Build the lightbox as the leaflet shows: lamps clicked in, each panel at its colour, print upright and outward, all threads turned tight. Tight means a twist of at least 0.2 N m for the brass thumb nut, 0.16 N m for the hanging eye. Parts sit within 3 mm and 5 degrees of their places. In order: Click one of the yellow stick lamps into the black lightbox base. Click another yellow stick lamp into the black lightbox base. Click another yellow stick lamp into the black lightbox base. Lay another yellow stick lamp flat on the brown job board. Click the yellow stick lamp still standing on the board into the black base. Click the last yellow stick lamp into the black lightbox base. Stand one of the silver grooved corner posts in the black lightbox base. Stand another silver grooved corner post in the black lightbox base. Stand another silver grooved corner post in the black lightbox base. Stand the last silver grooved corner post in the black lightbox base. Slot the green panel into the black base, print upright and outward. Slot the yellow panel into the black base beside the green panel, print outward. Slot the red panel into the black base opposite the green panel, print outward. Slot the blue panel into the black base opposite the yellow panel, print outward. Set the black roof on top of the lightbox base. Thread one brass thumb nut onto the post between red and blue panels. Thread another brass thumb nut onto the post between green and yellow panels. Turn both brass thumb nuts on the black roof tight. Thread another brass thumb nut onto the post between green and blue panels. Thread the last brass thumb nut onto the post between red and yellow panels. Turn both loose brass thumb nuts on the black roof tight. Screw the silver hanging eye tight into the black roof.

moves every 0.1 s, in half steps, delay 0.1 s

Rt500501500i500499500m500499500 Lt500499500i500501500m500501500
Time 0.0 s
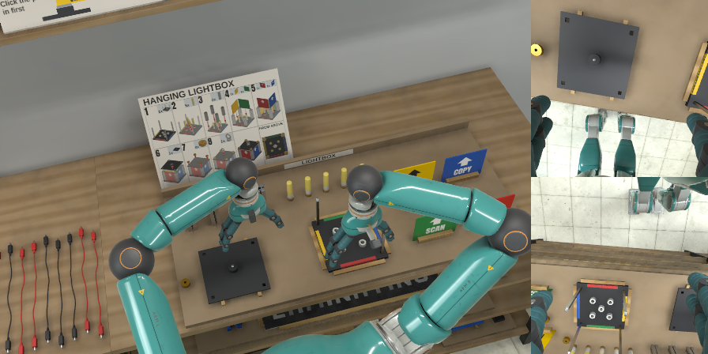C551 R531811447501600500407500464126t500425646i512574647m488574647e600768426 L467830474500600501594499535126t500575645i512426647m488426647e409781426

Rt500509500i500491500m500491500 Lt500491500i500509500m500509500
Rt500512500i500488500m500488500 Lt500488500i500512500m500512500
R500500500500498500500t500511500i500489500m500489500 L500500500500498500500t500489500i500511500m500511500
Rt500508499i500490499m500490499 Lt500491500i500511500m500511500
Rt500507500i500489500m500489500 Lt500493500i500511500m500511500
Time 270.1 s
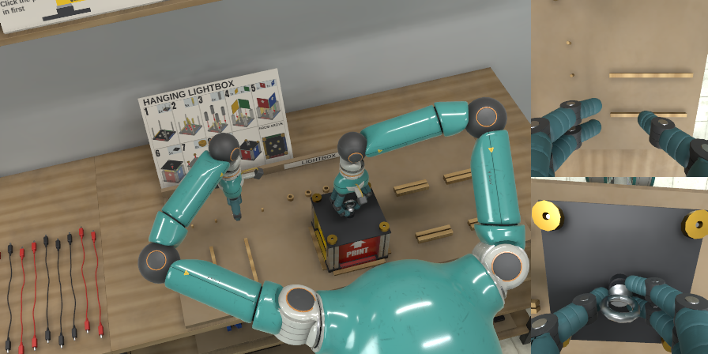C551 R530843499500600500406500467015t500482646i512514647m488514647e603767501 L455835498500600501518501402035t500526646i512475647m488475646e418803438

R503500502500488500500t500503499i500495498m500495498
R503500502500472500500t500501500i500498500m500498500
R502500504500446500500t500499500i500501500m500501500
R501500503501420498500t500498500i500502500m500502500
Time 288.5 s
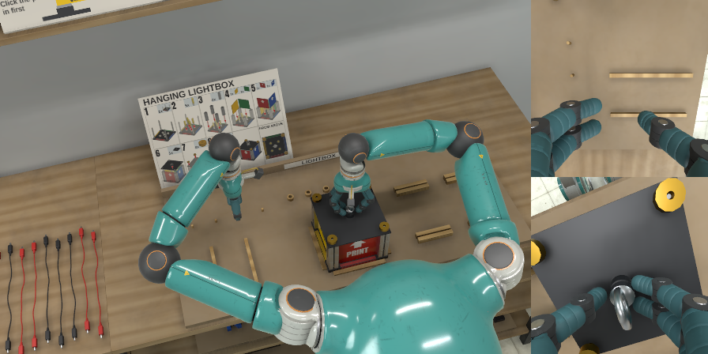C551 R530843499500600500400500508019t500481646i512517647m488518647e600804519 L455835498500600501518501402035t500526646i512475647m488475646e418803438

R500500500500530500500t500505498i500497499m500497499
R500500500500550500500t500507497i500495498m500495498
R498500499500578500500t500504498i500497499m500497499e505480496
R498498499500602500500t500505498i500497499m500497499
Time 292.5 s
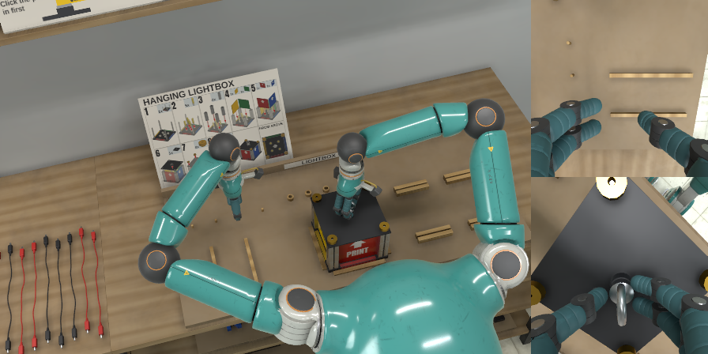C551 R530843500501600501465502406025t500479646i512520647m488521646e603772505 L455835498500600501518501402035t500526646i512475647m488475646e418803438

R498502499499380497500
R498500499498382499500i500501500m500501501e500528516
R498500499500382500500
R498500499501380498500m500501500
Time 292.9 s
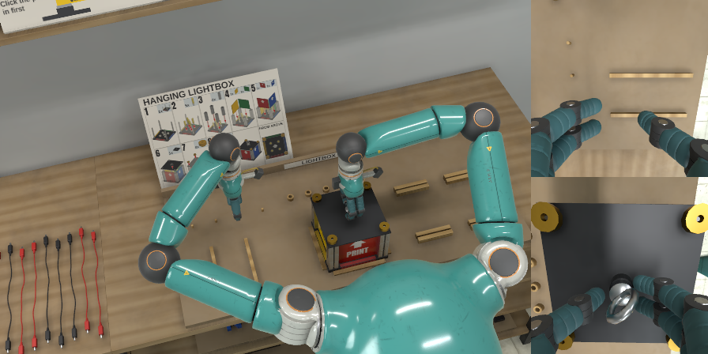C551 R530843500501600501550500413028t500477646i512521647m488522647e603779509 L455835498500600501518501402035t500526646i512475647m488475646e418803438

R498500499501380498500
R499502497499382497500e496526514
R499502497499380497500
R499500497500382500500
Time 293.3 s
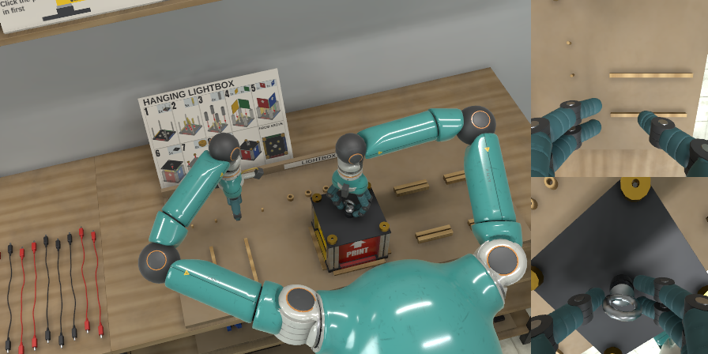C551 R529843499502600501599499484028t500477646i512522647m488522646e602785513 L456835498500600501518501402035t500526646i512475647m488475646e418802438

R501500498500382500500
R501502498500380500500e499524509
R501504498499382497500
R501502498501392498500
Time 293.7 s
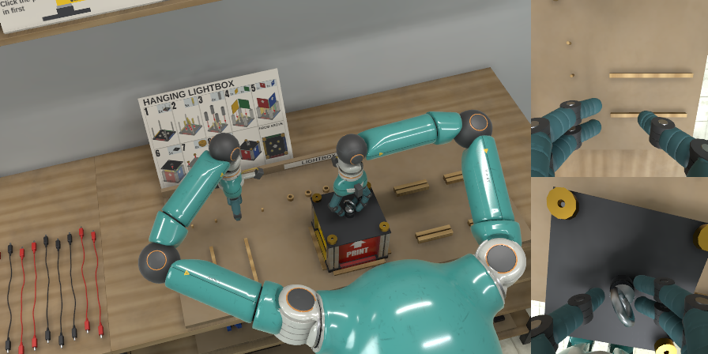C551 R530843499501600502575498566028t500477646i512522647m488522646e601791515 L455835498500600501518501402035t500526646i512475647m488475646e418803438

R501502498500408500500
R501502498500444500500
R500502500500478500500
R500500500
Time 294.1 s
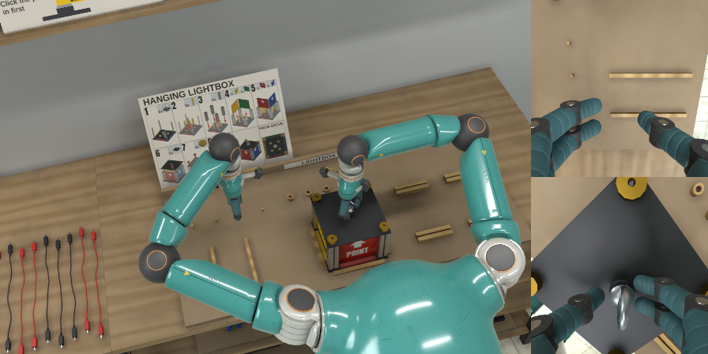C551 R530843499500600502540498592028t500477646i512522647m488522646e601795516 L456835498500600501518501402035t500526646i512475647m488475646e418803438

hold
Rt500505500i500495500m500496500
R500500500498504499500t500506500i500494500m500495500
R500500500497506498500
R500500500498508499500t500504500i500496500m500495500
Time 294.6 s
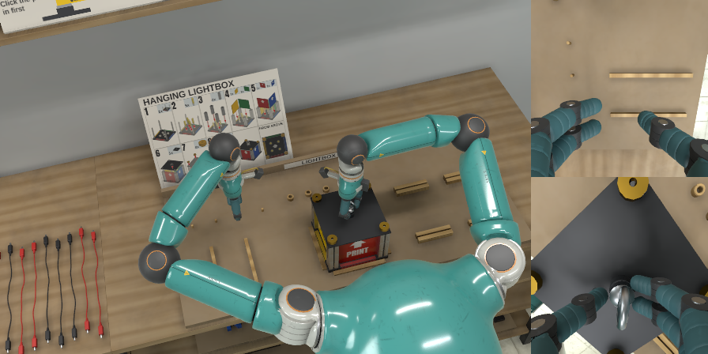C551 R530843499501600501541499591019t500482646i512518647m488518646e601795516 L455835498500600501518501402035t500526646i512475647m488475646e418803438

R500500500500514500500t500503499i500497499m500499500
R500500500500530500500t500506498i500495498m500497499
R498500499500550500500t500503498i500497498m500500499e503484495
R497500501500576500500i500498499m500499499
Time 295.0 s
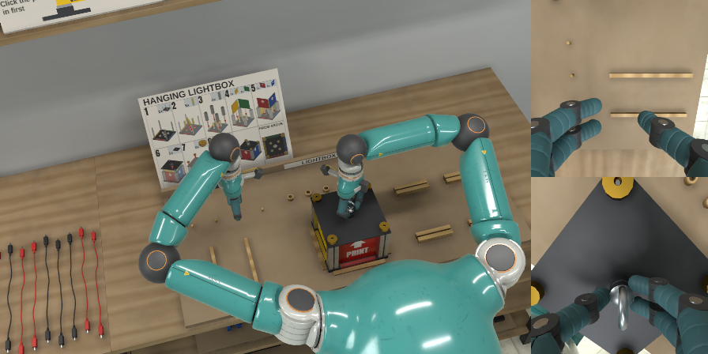C551 R529844499501600500560499580016t500483645i512517647m488517646e601793516 L455835498500600501518501402035t500526646i512475647m488475646e418803438

R499500502500598500500i500497499
R499500502500608500500t500504499i500496499m500495499e503474490
R499498502500610500500t500507497i500494498m500493498
R502498501500612500500i500495498m500495498
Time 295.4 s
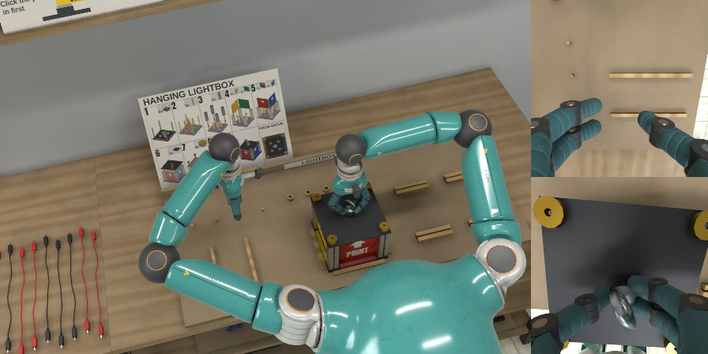C551 R529844499501600500599499516015t500484645i512515646m488517646e602788514 L455835498500600501518501402035t500526646i512475647m488475646e418803438

R502498501500612500500t500507498i500494498m500494498e503472488
R500498500501610498500
R500498500500610500500t500508497i500494498m500494498
R500498500500610500500e504470486
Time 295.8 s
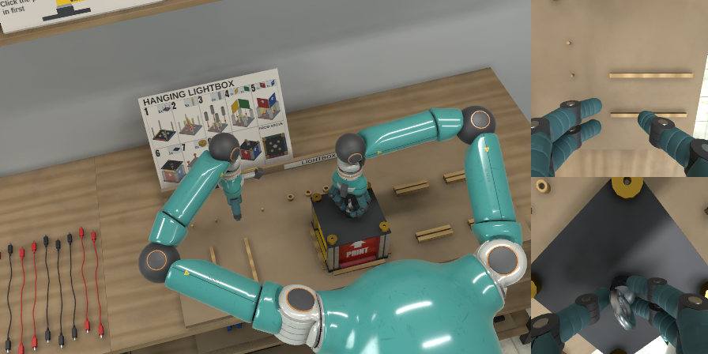C551 R529844500501600500579499439014t500484645i512515646m488516646e602783511 L455835498500600501518501402035t500526646i512475647m488475646e418803438

R500498500500610500500t500508497
R501498498500602500500
R501496498500588500500
R500496500500554500500
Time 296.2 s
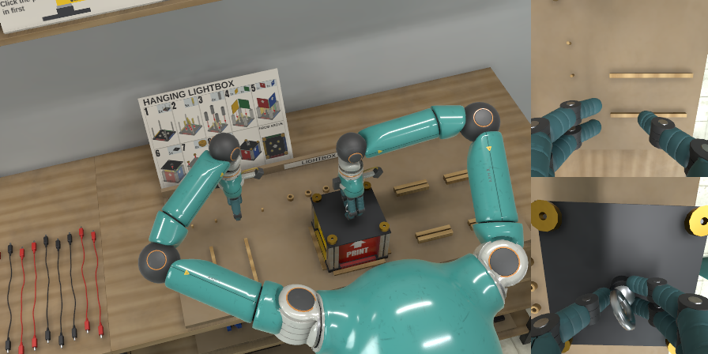C551 R530844500501600499516499401014t500484645i512515646m488516646e603777509 L456835499500600501518501402035t500526646i512475647m488475646e418803438

Rt500507498i500495499m500495499
hold
R498498499
R498498499500498500500t500505498i500497499m500496499
R498496499500488500500t500502499i500499499m500499499
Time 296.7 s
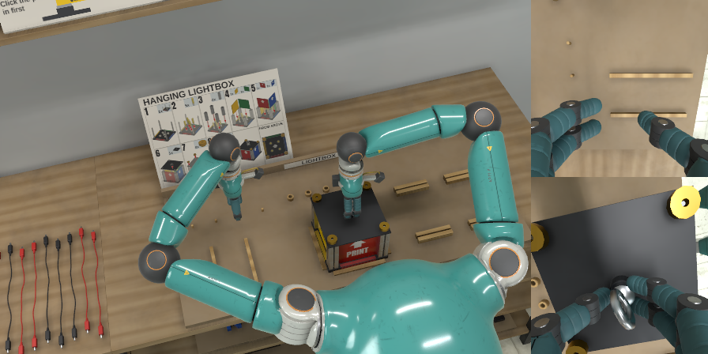C551 R530844500501600499508499400014t500484645i512515647m488516646e603777508 L456835498500600501518501402035t500526646i512475647m488475646e418803438

R498496499500474500500t500499500i500501500m500501500
R498496499500448500500t500498500i500502500m500502500
R498496499500426500500t500497500i500503500m500504500e499512506
R498498499500428500500t500496500i500504500m500505500
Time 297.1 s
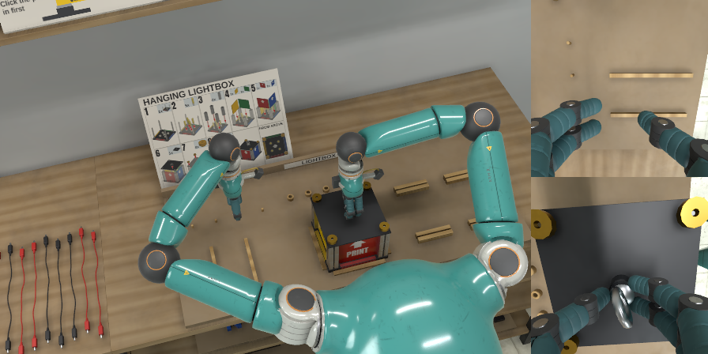C551 R530843500501600500536499407019t500482646i512518647m488518646e603779510 L455835498500600501518501402035t500526646i512475647m488475646e418803438

R498500499500440500500t500496500i500505500m500505500
R500504500500448500500i500503500m500502500
R500504500500456500500t500498500
R500502500500474500500
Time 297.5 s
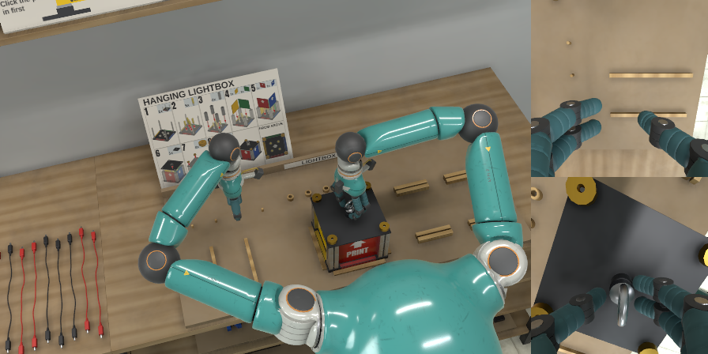C551 R529843500501600500572499431027t500478646i512522647m488522646e602782511 L455835498500600501518501402035t500526646i512475647m488475646e418803438

hold
hold
R501502498500502500500t500505500i500495500m500496500
R501504498502506501500i500494500
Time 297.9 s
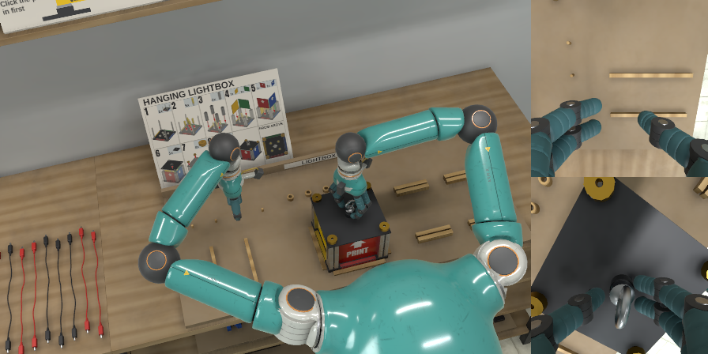C551 R529844500501600500577499436026t500478646i512521647m488521646e602782511 L455835498500600501518501402035t500526646i512475647m488475646e418803438

R502502501502510501500t500506500m500496501
R502500501500514500500i500496500m500495501
R500500500500530500500t500505498i500496498m500497499
R500500500500546500500t500508497i500494498m500495498
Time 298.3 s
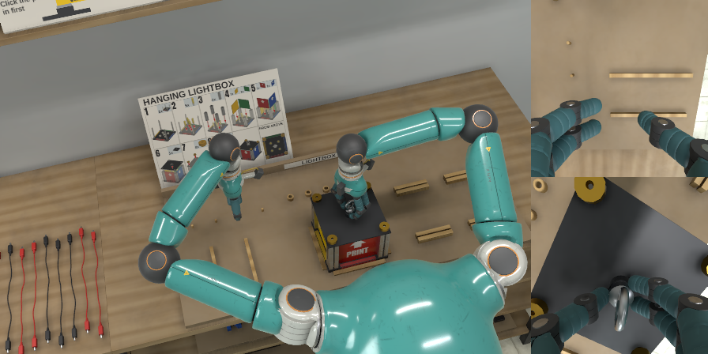C551 R530844500501600501568500427017t500483646i512516647m488516647e603782511 L455835498500600501518501402035t500526646i512475647m488475646e418803438

R502498501500552500500t500505498i500496498m500498498
R502498501499552502500m500499499e503482490
R500498500499550502500
R500498500500542500500
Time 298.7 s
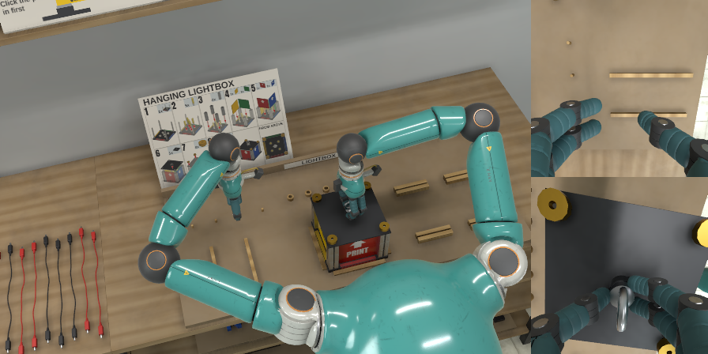C551 R530844500500600500536500407016t500483645i512516647m488516646e603779509 L455835498500600501518501402035t500526646i512475647m488475646e418803438

R500498500500526500500
Rt500505498m500498499
Ri500495498
Rt500506498i500494498m500497499
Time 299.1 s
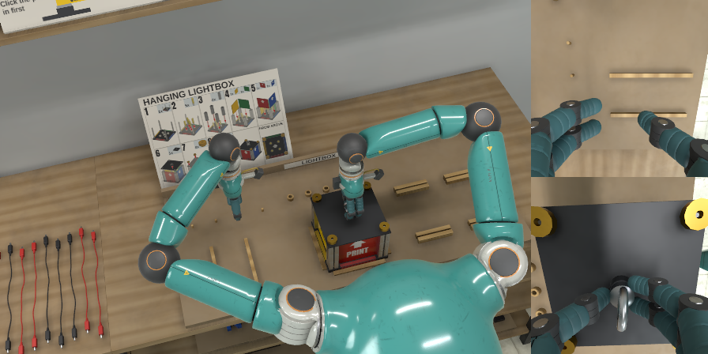C551 R530844500501600500525500403016t500483645i512516646m488516646e603778509 L455835498500600501518501402035t500526646i512475647m488475646e418803438

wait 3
R501498498
hold
hold
R500498500500506500500t500508497i500494498m500497499
R500498500500512500500t500513495i500489497m500492498
R501496498500524500500t500517492i500486494m500489496
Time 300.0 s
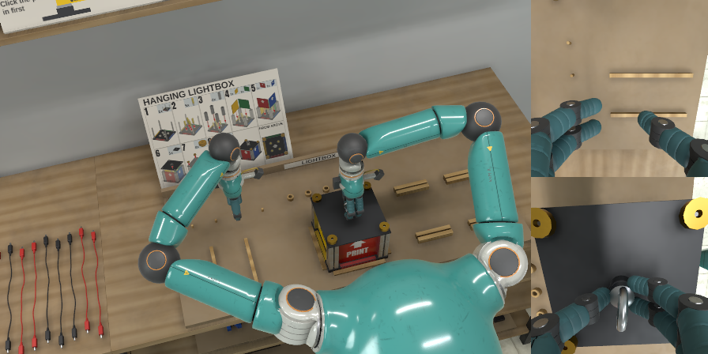C551 R530844500500600500521500402015t500484645i512516646m488516646e603778509 L455835498500600501518501402035t500526646i512475647m488475646e418803438

R501496498500534500500t500518491i500485494m500488496
R501498498500540500500t500521490i500484493m500487495
R501496498500542500500t500523488i500482492m500485494
R501496498500542500500t500524488m500484494
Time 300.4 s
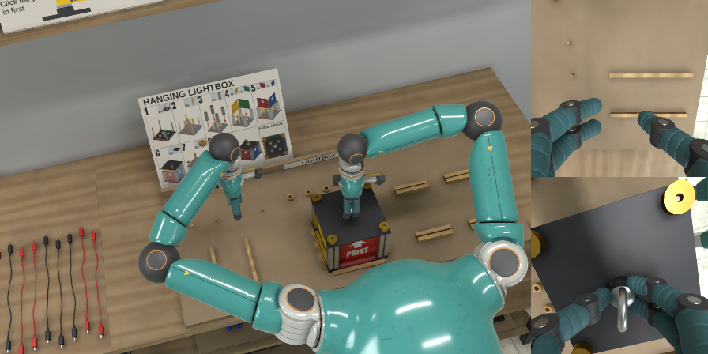C551 R530844500501600500493500400013t500484645i512514646m488516646e603776508 L455835499500600501518501402035t500526646i512475647m488475646e418803438

R500496500500542500500m500483493
R498496499500542500500e497484489
R497496501500544500500
R497496501500544500500
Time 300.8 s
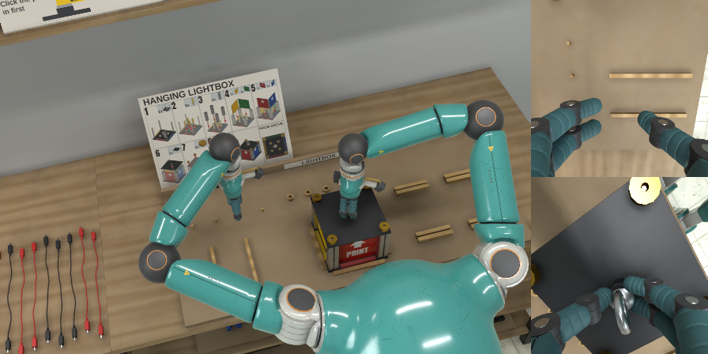C551 R531844499501600499463500407012t500485645i512511645m488517646e603773506 L456835498500600501518501402035t500526646i512475647m488475646e418803438

R496496502502542501500i500487494m500480492
R495496501502538501500
R495496501501534503500
R493496503501522503500
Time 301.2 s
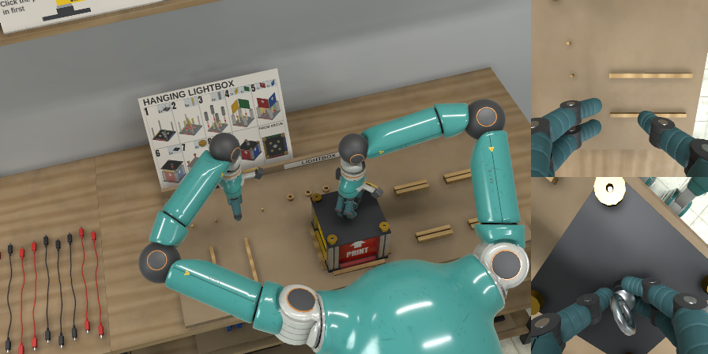C551 R531844499501600499439500421011t500486645i512509645m488518646e603771505 L456835498500600501518501402035t500526646i512475647m488475646e418803438

hold
Ri500490495m500478491
hold
Rt500517492i500493497m500483494
Rt500506498i500497499m500494498
Rt500499500i500501500m500501500
